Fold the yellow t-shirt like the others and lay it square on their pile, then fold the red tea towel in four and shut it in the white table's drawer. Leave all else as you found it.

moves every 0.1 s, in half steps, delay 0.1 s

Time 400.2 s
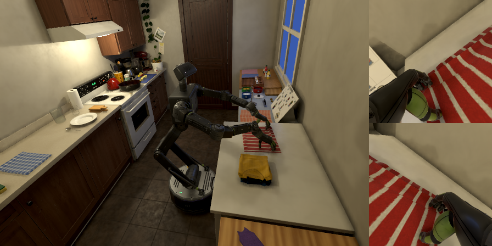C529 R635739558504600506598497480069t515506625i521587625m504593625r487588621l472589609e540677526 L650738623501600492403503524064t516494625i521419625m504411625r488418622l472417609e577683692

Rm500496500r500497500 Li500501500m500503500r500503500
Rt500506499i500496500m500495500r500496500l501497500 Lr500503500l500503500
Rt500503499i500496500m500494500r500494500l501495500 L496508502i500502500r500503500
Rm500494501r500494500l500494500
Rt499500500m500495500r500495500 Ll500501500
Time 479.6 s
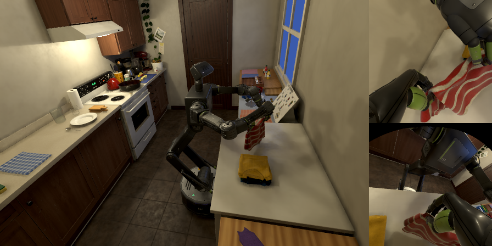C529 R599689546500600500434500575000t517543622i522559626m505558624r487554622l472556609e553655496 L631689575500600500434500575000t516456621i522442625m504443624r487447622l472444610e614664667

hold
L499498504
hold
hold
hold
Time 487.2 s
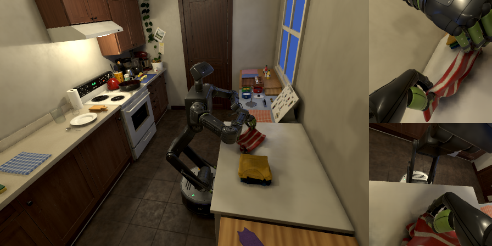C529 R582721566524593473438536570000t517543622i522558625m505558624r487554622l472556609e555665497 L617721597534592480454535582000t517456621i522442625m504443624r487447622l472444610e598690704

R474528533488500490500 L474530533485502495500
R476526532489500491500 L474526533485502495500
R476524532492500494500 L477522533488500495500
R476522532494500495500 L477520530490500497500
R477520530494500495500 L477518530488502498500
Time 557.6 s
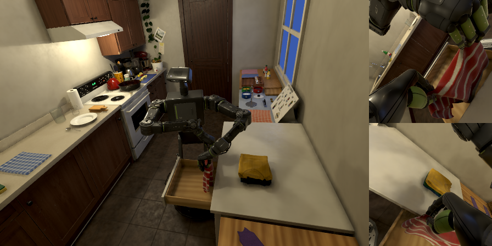C529 R528711528500600501596500473000t514542622i521557625m504557625r488551622l472553609e428654524 L515711479491598485585500448000t516462626i522447626m504449627r487453622l473451610e583655529

R497534503 L497534503e496518499
R496536502 L497534503e496518499
R495536503 L495534503e493518496
R490536505499500502500 L493534505
R488530505 L490530505
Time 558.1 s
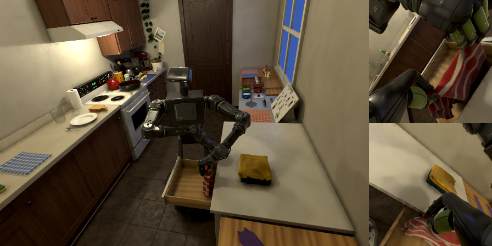C529 R528721528500600500596500473000t514542622i521557625m504557625r488551622l472553609e428660524 L514721479491598485585500448000t516462626i522447626m504449627r487453622l473451610e582659529

R485528505498500499500 L485528505
R482524506 L481524507498500499500
R476522506498500496500 L477520509498500496500
R474520509498500493500 L474518509497500495500
R470520511 L471518509497500495500
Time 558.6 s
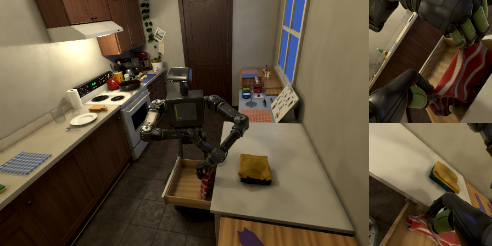C529 R524728529502600499596498473000t514542622i521557625m504557625r488551622l472553609e424666525 L510728480493598484585498448000t516462626i522447626m504449627r487453622l473451610e579663528

R470522511498500496500 L468520510495500496500
R469524508498500496500 L470522511497500495500e477504491
R468526510498500496500 L471526509497500495500e475500489
R468528510498500496500 L468526510495500493500
R468530510 L467528511495498493500
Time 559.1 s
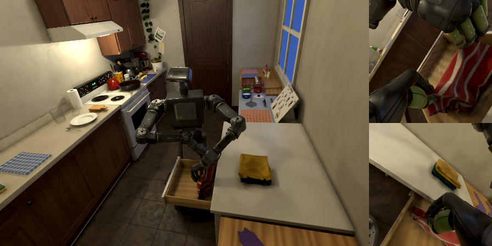C529 R516735531507600498596493473000t514542622i521557625m504557625r488551622l472553609e414672528 L502735482498598481585492448000t516462626i522447626m504449627r487453622l473451610e574664525

R468528510500500497500 L468526510495498493500
R468530510e469516515 L470528511495498493500
R468530510e471514515 L468528510495498493500
R468528510e473514516 L468528510497498495500
R470530511e473514516 L468528510497498495500
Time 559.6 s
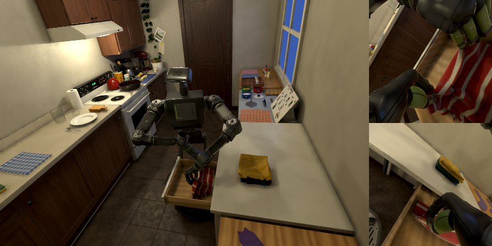C529 R507743533508600498596491473000t514542622i521557625m504557625r488551622l472553609e406678532 L494743484504597478585485450000t516462626i522447626m504449627r487453622l473451610e567666523

R468530510e474514518 L470528511498500493500
R470530511e474516518 L470526511498498493500
R471528509e477514517 L471524509
R474526509e480510514 L471524509498498496500
R475522508500500503500 L472522508498496493500
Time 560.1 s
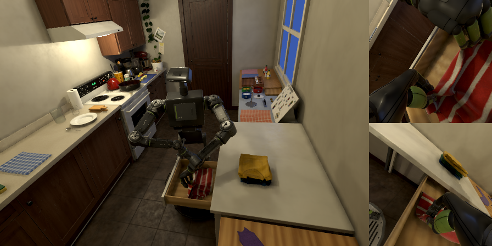C529 R499752536509600498596491473000t514542622i521557625m504557625r488551622l472553609e399682537 L485751486510597476585480452000t516462626i522447626m504449627r487453622l473451610e557669521

R475522508500500506500 L475522508498496493500
R478520507500500506500 L476518506498496496500
R478520507500500506500 L478518507498496496500
R481518507502500504500 L481516507
R485516505502500504500 L485514508500500497500
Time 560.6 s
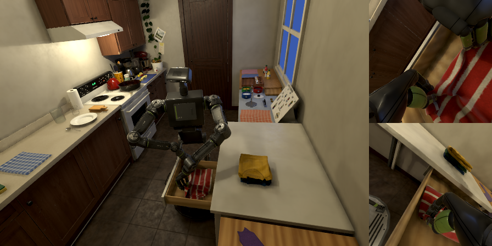C529 R493758537504600499596496473000t514542622i521557625m504557625r488551622l472553609e395684540 L479757488516596476586474455000t516462626i522447626m504449627r487453622l473451610e548672520

R489514504 L486512507500500497500
R490512505500500503500 L489510504
R490510505500500506500 L490510505500500497500
R492508503 L492508503
R495506503 L493506505
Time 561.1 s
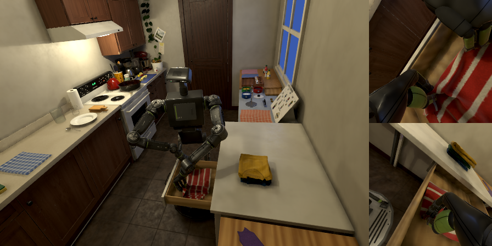C529 R489762538501600500596499473000t514542622i521557625m504557625r488551622l472553609e394684541 L475761489518595476585472455000t516462626i522447626m504449627r487453622l473451610e543674521

R496504502
hold
L502498501
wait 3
R503498503
R504498501 L503500500
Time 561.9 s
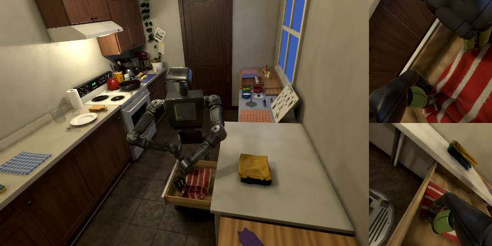C529 R488763538501600500596499473000t514542623i521557625m504557625r488551622l472553609e393685541 L475762489518595476585472455000t516462626i522447626m504449627r487453622l473451610e542675521

hold
R502500501
hold
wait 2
L502498501503498503500t502475490i498513494m500508495r500499500l499499500
L499498502505498504500t501486495i499506497m500503497r500495500l499495500
